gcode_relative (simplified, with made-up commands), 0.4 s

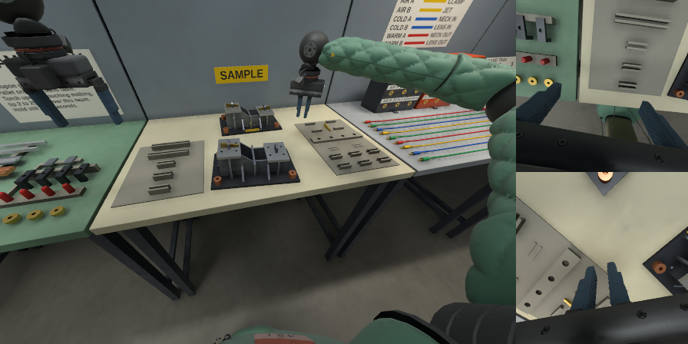R 757 -283 110, 0 0 -100, 49 87 0, 17. L 572 312 214, 0 0 -100, -4 -100 0, 110. Camera 143 -13 389, 73 -12 -67, -16 -99 0

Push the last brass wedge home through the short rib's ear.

T1 G91 G1 X38.9 Y-78.3 Z-19.9 A0.2 B-0.1 C16.4 S16.7
T2 G91 G1 X-0.1 Y-0.3 Z0.2
